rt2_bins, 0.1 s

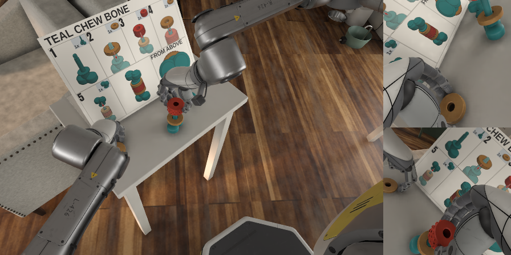R 564 83 115, -1 0 -100, 91 42 -1, 40, tips 14 23 134, 25 79 135, 6 79 135, -11 74 131. L 578 277 16, 0 1 -100, -82 58 0, 58, tips 12 -13 134, 26 -86 135, 7 -89 135, -11 -44 71. Base. Camera 179 313 691, 43 -33 -84, -53 -84 6

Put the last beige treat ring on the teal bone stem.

0 128 128 124 128 128 128 195 128 128 128 128 128 128 128 128 128 128 128 128 128 128 128 128 128 128 133 128 126 128 128 129 128 128 129 128 128 128 128 128 128 128
